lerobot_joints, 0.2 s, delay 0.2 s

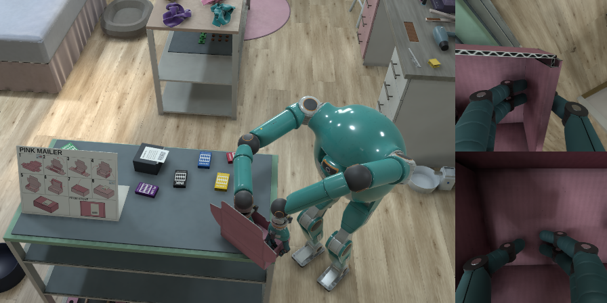R joints 104 33 -66 61 83 -92 -50, 615 -54 865, 0 3 -100, -15 99 3, 20, tips 0 -17 143, 12 20 145, -12 19 145. L joints 144 32 -137 84 -49 53 150, 559 88 873, 8 14 -99, -12 98 12, 11, tips 0 16 149, 12 -13 143, -12 -12 144. Torso joints 409. Base. Camera 1340 680 2467, -45 -52 -73, -76 65 0
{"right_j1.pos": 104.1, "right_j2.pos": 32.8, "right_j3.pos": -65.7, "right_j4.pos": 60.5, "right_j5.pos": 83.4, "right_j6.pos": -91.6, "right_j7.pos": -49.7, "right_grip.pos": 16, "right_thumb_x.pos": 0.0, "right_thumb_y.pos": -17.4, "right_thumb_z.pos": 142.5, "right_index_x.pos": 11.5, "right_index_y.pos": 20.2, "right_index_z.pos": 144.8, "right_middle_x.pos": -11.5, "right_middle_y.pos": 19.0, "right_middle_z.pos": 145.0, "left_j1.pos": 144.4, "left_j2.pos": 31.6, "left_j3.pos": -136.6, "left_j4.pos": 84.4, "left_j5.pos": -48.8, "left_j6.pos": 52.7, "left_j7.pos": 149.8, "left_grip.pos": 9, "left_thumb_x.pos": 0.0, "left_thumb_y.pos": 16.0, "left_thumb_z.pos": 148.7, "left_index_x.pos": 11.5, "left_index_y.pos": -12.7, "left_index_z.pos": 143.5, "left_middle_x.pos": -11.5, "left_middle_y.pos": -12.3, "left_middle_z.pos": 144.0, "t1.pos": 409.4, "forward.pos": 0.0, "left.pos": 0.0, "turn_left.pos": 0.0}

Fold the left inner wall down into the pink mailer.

{"right_j1.pos": 103.3, "right_j2.pos": 32.5, "right_j3.pos": -66.1, "right_j4.pos": 59.9, "right_j5.pos": 83.1, "right_j6.pos": -91.0, "right_j7.pos": -50.2, "right_grip.pos": 23, "right_thumb_x.pos": 0.0, "right_thumb_y.pos": -23.1, "right_thumb_z.pos": 145.1, "right_index_x.pos": 11.5, "right_index_y.pos": 22.9, "right_index_z.pos": 146.2, "right_middle_x.pos": -11.5, "right_middle_y.pos": 21.6, "right_middle_z.pos": 146.7, "left_j1.pos": 144.2, "left_j2.pos": 31.5, "left_j3.pos": -136.3, "left_j4.pos": 83.9, "left_j5.pos": -48.6, "left_j6.pos": 52.7, "left_j7.pos": 149.5, "left_grip.pos": 0, "left_thumb_x.pos": 0.0, "left_thumb_y.pos": 6.7, "left_thumb_z.pos": 143.7, "left_index_x.pos": 11.5, "left_index_y.pos": -1.2, "left_index_z.pos": 138.2, "left_middle_x.pos": -11.5, "left_middle_y.pos": 4.6, "left_middle_z.pos": 135.7, "t1.pos": 408.5, "forward.pos": 0.0, "left.pos": -0.1, "turn_left.pos": 0.0}
